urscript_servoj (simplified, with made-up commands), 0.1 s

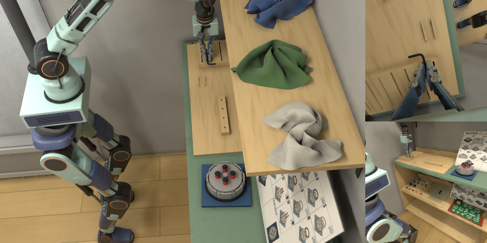R joints -13 45 10 85 -9 51 -62, 565 191 930, -1 0 -100, -100 5 1, 5. Torso joints 397. Base. Camera 476 -1106 2109, -2 63 -77, 99 -8 -9
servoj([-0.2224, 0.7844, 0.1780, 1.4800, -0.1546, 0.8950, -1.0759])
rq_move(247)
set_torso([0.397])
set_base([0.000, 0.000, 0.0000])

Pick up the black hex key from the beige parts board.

servoj([-0.2217, 0.7882, 0.1771, 1.4826, -0.1560, 0.8877, -1.0761])
rq_move(251)
